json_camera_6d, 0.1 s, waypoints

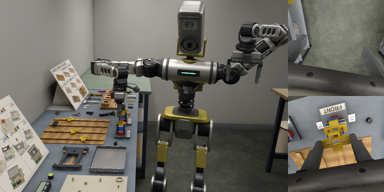R -123 86 1316, -4 95 29, 1 30 -96, 54. L 428 -73 1128, -4 96 29, 98 10 -19, 110. Base. Camera 595, 4 -96 -29
{"right": {"position": [-0.123, 0.086, 1.316], "rotation": [0.999, 0.039, 0.023, 0.011, 0.295, -0.955], "gripper": 0.054}, "left": {"position": [0.428, -0.073, 1.128], "rotation": [0.208, -0.278, 0.938, 0.977, 0.097, -0.188], "gripper": 0.110}, "base": [0.000, 0.000, 0.000]}

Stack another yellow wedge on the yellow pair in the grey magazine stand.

{"right": {"position": [-0.115, 0.092, 1.318], "rotation": [0.999, 0.035, 0.022, 0.010, 0.295, -0.955], "gripper": 0.044}, "left": {"position": [0.427, -0.073, 1.129], "rotation": [0.208, -0.278, 0.938, 0.977, 0.098, -0.188], "gripper": 0.110}, "base": [0.001, 0.000, 0.000]}
